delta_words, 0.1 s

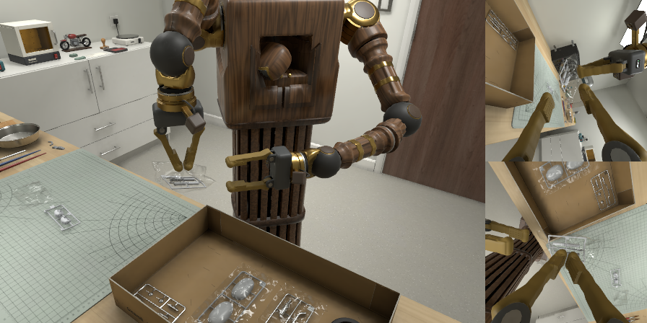R -118 336 589, 0 100 0, -97 0 -26, 1. L -19 381 622, -97 0 -25, 0 -100 0, 44. Camera 538, 0 49 87, 100 0 0

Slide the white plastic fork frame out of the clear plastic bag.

R left 1 up 1 cw 11 open 1 L right 1 down 1 near 3 tipaway 0
